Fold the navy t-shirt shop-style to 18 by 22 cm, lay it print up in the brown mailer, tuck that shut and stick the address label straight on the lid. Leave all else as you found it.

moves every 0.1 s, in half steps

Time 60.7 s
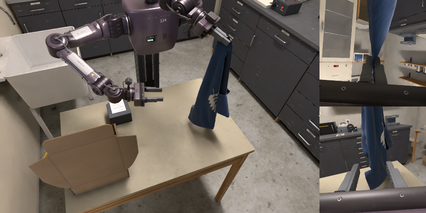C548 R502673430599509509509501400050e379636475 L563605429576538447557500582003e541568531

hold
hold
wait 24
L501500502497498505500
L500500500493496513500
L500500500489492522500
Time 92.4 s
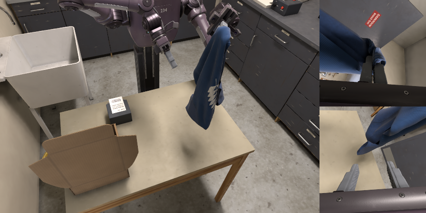C548 R515643443548566442498435424053e413578468 L550586413482486403551414503003e575668510

R500460503e500462497 L500460503e500460500
R500464503e502464496 L500462503e500462503
R498476504e505470493 L500474503e499472508
hold
hold
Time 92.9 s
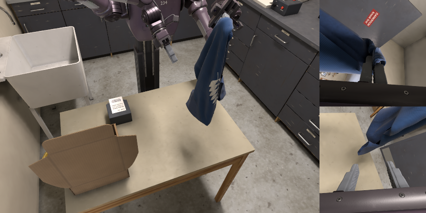C548 R515638443547566442499435424053e414569467 L550580413482486403551414503003e575660511

hold
R500496500
hold
hold
R501500502495498494500
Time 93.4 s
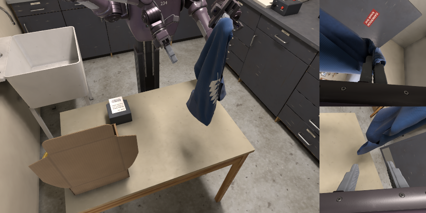C548 R515637443548566442498434425053e414569467 L550580412482486403551414503003e575660511

R503502498490494487500
R503506495484492482500
R505508493480490478497
R508508494479488476500
R508506497479488476500e447562491 L498498504
